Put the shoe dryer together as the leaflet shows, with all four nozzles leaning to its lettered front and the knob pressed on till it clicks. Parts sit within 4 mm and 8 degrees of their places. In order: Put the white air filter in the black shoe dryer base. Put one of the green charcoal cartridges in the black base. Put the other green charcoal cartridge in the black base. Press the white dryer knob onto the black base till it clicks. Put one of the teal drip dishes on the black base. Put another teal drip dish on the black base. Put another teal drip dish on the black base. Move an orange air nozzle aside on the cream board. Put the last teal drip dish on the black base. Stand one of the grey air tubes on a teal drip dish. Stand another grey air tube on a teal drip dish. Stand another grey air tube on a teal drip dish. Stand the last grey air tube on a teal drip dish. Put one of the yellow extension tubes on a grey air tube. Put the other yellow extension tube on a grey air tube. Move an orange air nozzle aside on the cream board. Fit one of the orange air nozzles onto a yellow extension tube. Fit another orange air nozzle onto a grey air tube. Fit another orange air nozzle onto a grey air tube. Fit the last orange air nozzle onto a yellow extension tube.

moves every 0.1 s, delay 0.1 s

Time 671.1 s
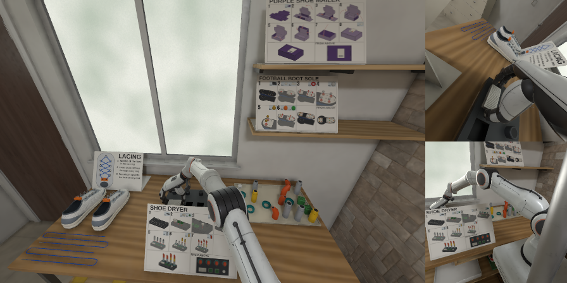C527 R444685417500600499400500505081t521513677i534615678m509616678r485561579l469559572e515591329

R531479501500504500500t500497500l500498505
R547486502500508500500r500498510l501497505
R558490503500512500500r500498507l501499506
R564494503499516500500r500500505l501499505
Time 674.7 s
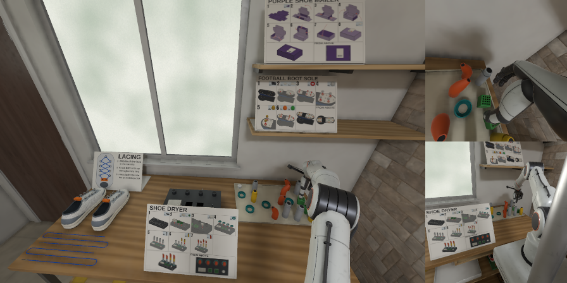C527 R650683433499600499573501568091t521510677i534622678m509623678r486557594l469556584e583583322

hold
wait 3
R498499500
hold
hold
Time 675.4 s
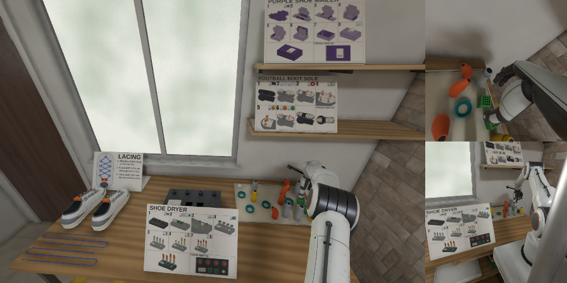C527 R649683434499600500573501568091t521510677i534622678m509623678r486557594l469556584e583583322

hold
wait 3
R499508498t500505500i500496500m500494500
R498517498500501499500t500510500i500490500m500489500
R498525498t500511500i500489500m500488500
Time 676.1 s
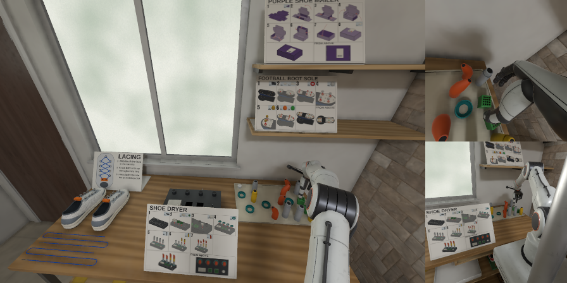C527 R649685433499600499573501568086t521512677i534620678m509619678r486557594l469556584e583584322

R498526500t500510500i500489500m500495500
R499523499t500503500i500494500m500495500
R499516499t500502500
R500506499t500498500m499500500
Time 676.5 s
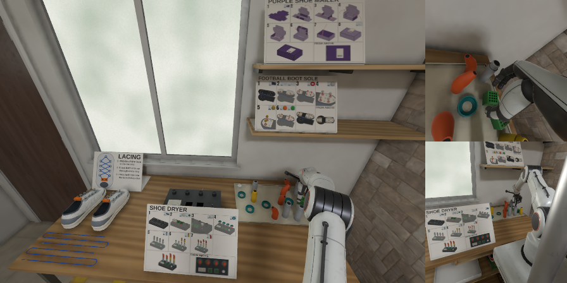C527 R649696433500600499574501568064t521523677i534608679m509609678r486557594l469556584e583588324

Rt500504499i500497499m500499499r500500499l501500499
Rt500502500i500500499m500499500r500501500l501500500
Rt500503500i500499500
Ri500498500
Rt500505500i500496500m500495500
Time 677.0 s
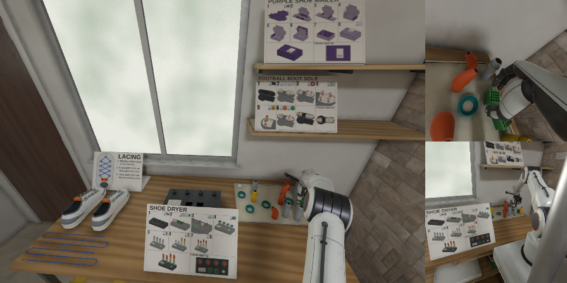C527 R649697433500600499574501567060t521525677i534606678m509607678r486557594l470556584e583589324

Ri500495500
Rt500505500i500496500m500495500
Rt500504500i500496500m500495500
Rt500504500i500496500m500495500
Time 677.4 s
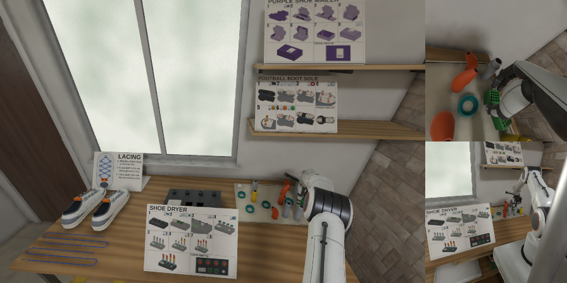C527 R649697433500600499574501567048t522531677i534600678m509601678r486558594l470556584e583589324

Rt500504500i500496500m500495500
Rt500499500i500496500m500501500
Ri500496500
Ri500496500
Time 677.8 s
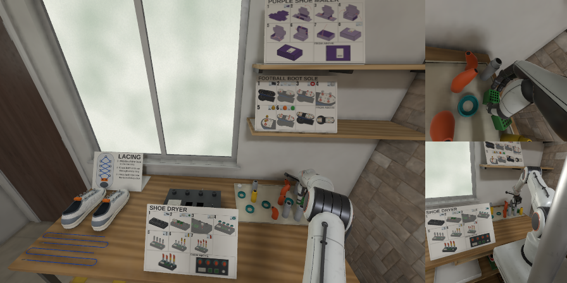C527 R649697433500600499574501567044t522532677i534595678m509599678r486558594l470556584e583589324

Ri500496500
Ri500496500
Ri500496500
Ri500495500
